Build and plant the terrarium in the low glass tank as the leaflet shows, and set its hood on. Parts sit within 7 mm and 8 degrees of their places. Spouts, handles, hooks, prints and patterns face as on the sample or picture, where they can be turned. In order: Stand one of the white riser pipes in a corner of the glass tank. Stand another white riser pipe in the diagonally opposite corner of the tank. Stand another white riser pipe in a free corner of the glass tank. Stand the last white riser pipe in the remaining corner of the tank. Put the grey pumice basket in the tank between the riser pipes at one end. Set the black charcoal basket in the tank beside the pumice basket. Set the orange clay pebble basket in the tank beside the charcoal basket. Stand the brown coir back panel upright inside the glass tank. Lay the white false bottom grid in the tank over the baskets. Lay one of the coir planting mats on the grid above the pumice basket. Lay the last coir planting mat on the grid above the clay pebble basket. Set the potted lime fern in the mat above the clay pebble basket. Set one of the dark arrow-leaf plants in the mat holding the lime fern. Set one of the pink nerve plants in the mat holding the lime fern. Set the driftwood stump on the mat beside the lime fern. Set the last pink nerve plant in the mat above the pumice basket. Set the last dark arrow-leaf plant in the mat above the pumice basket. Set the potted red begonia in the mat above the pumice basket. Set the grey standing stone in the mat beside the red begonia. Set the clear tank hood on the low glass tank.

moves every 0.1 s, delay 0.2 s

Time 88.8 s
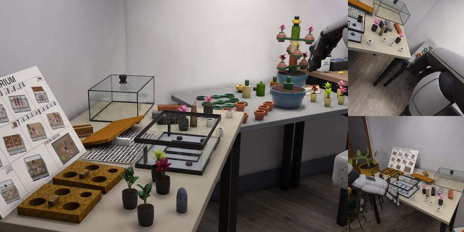C517 R626567597500600499435500576136t521485675i530648677m506649678r482650673l460647646e644460482

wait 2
Ri501500500m501500500r500485502l500497502
Ri503500500m502500500r501441491l502469509
Ri503500500m503500500r502417458l509424494
Rr503432425l510415454
Rr502471436l506448436
Rr501495468l501487452
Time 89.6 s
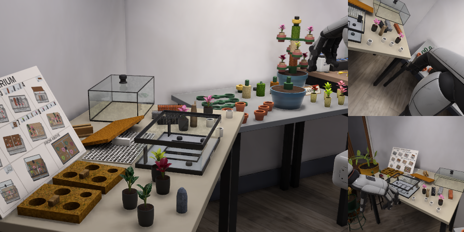C517 R627567597500600499435500576136t521485675i533648677m508649678r484571644l467585649e644460482

Rl500501483
Rt503503501i498499500m498499500r501497498l501500496
Rt498507501i498498500m497485501r501494498l503496499
Rt495522503i499486503m497485501l503496499
Rt496534504i500486504m497488502r500494498l503497498
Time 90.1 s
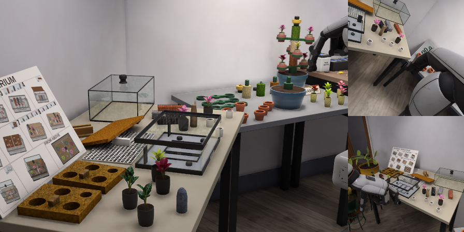C517 R627567597500600500435500576136t523486676i532647677m508648678r486555595l470554589e644460482

Rt500534502i500485503m498486500r500496498l502498497
Rt502526500i500485502m500486500
Rt502516498i500485502m502486499
Rt501510498i499485501m502486498
Rt501508498i499486500m501486498
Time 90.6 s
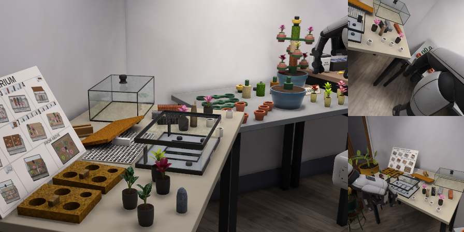C517 R627567597500600499435500576073t520529679i531624682m505622679r487548593l472549586e644460482

Ri499492500m500486497
Ri500493499m500487496
Ri500495499m500487496
Rm500487495
Ri500496499m500487495
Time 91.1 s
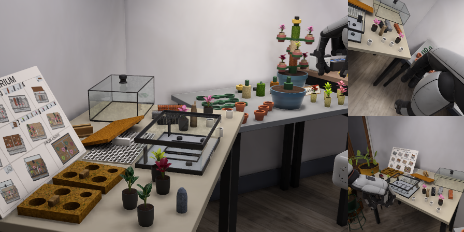C517 R627567597500600499435500576042t521539677i530606682m506600674r487548593l472548586e644460482

R496496502i500496499m500488494
R490491504499499501500i500496499m501488494
R481490508498498502500i500496499m501489494
R472492513497498503500i500496499m500489493
R463495517495498503500i500497499m500489493
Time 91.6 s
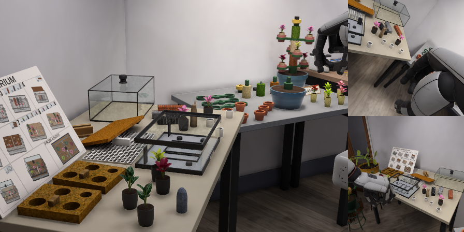C517 R623564598499600499434501575029t521539677i530600680m507579665r487548593l472548586e644460483

R457497519495497504500i500497498m500490492
R454500520494496506500m501490492
R453502521493496507500m501491491
R452506522493495507500m502491491
R452509521493495507500m500492491
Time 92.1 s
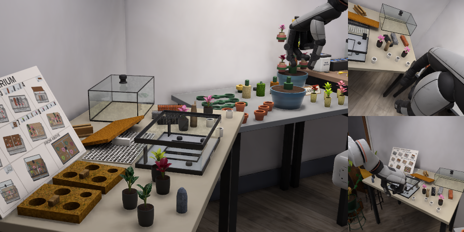C517 R601563608493599487429504571017t521540677i530595678m507562653r487548593l472548586e644459499

R453511520492495507500m500492491
R453513520492495507500m499493490
R454517520492496507500m500493490
R455521519492496507500m500494490
R458525517492496507500m500494490
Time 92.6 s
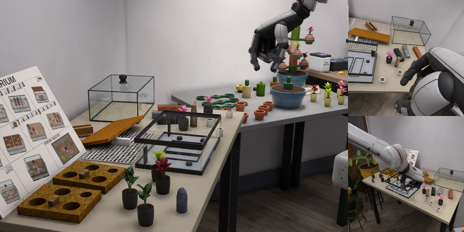C517 R574569619485594470422507562011t521539677i530595678m508548637r487548593l472548586e637465526

R460529515493496506500m500495490
R464534513493496505500m500497492
R468539510493497505500m500499494
R475543507494498505500m500500495
R482545504495498504500m500501496
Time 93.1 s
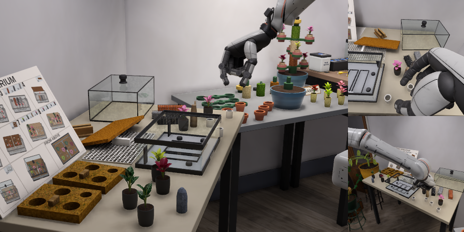C517 R552585627481587454416510553008t521539677i530595678m508541623r487548593l472548586e625482552

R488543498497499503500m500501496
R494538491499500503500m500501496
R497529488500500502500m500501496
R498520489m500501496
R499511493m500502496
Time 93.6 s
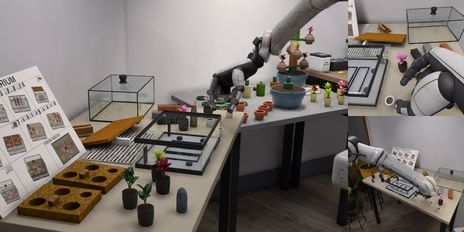C517 R543607626479582446413510549008t521539677i530595678m508543616r487548593l472548586e619500565

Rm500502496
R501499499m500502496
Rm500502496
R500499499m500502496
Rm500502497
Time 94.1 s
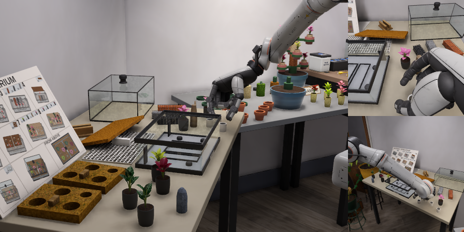C517 R543611624479582447413510549010t521539677i530595678m508546609r487548593l472548586e618501565

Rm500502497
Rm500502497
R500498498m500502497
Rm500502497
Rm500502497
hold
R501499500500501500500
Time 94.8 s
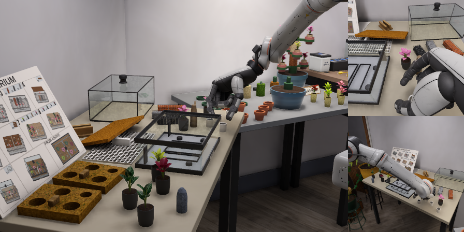C517 R543611623479582447413509549012t521539677i530595678m508551601r487548593l472548586e618500565

R503495502500503500500
R505492504500506500500
R508492507500510500500
R511494509500513500500
R513496510500514500500
R512497510500515500500
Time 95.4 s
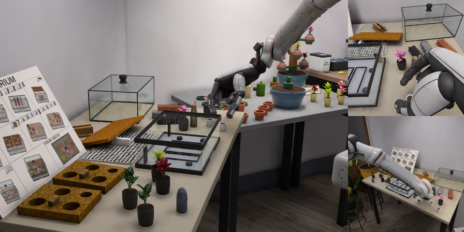C517 R544609626474582449419510557013t521539677i530595678m508552600r487548593l472548586e620497563

R510499510500516500500
R511501510501515500500
R511503510501514500500
R508505507500511499500
R504507504500508499500
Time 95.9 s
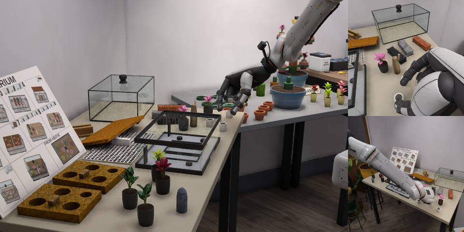C517 R550608632460581458438510578013t521539677i530595678m508552600r487548593l472548586e624490559

R501506501501505500500
R500504499501503500500
hold
hold
hold
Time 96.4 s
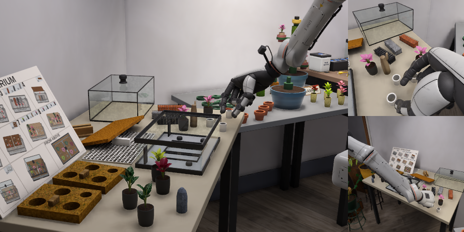C517 R552612635454581464450510586013t521539677i530595678m508552600r487548593l472548586e624489558

hold
R498504495
R496509492
R494514491
R493514492500500500500
R493513493
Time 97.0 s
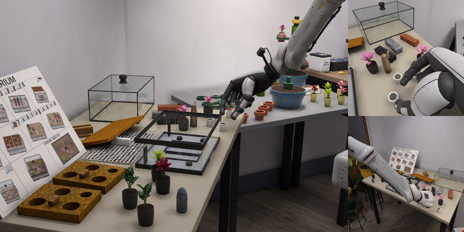C517 R551614633455582464450510586013t521539677i530595678m508552600r487548593l472548586e623490559

R494511493
R495509494
R497506496
R499502498
R500500499
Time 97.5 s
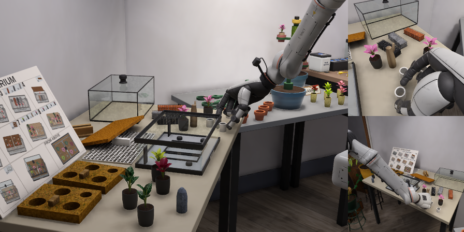C517 R547621630455582464450510586013t521539677i530595678m508552600r487548593l472548586e620492560

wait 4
R501499499
hold
hold
Rt500506500i500497500
Ri501497500
Ri501497500
Ri501497500
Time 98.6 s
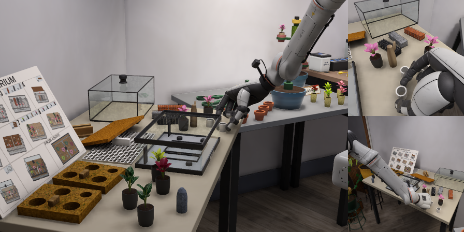C517 R546622629455582464450510586009t521542677i530593678m508552600r487548593l472548586e620493560

Ri500497500
Ri500497500
Ri499497500
Ri499497500
Ri499497500
Rt501501499i500497500
Rt501502498i500497500
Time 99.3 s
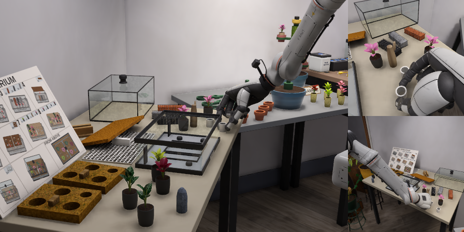C517 R546622629455582464450510586004t521544677i531589678m508552600r487548593l472548586e620493560

Rt501504498i501496500
R501498499
R501491499t501505500i500495499
R500482499
R500473500
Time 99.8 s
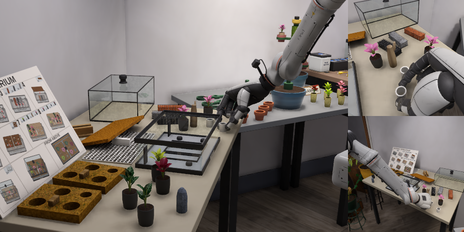C517 R546622629455582464450510586004t521544676i532587679m508552600r487548593l472548586e620493560

R500468498500499500500
R497462493500495500500
R492459485500490500500
R486464474500485500500
R482472465499482500500
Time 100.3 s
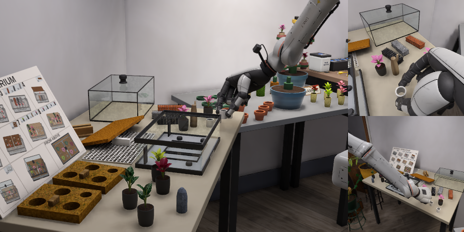C517 R546607628455582463448509585003t521545677i532587679m508552600r487548593l472548586e622485554

R481480462499481500500
R481485462499481500500
R482490464499481500500
R482493464499480500500
R482495465499480501500
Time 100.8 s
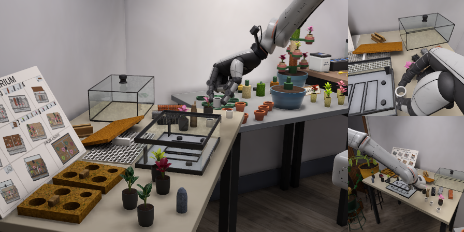C517 R538593610469582452424510565003t521545677i532587679m508552600r487548593l472548586e620480547

R483496466499481501500
R483497465499482501500
R483499465499482500500
R482501465499481500500
R483502465499481500500
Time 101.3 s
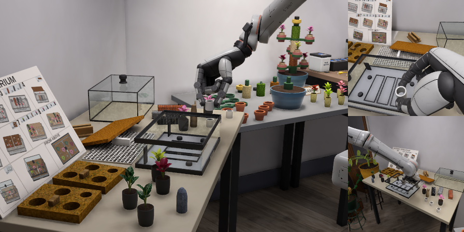C517 R529591591488582445406509534003t521545677i532587679m508552600r487548593l472548586e614481545

R483504464499482501500
R482505463499482501500
R482507463499483500500
R482510463499483500500
R484513466499485500500
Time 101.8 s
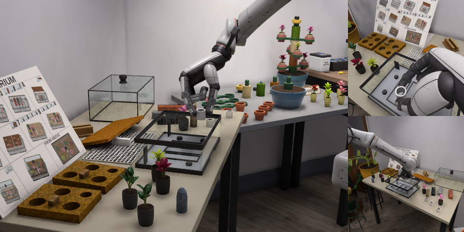C517 R520593572508582444400510499003t521545677i532587679m508552600r487548593l472548586e604486544

R486515469499487501500
R489517474500489501500
R492520480500491500500
R495522488499494500500
R498522494499496501500
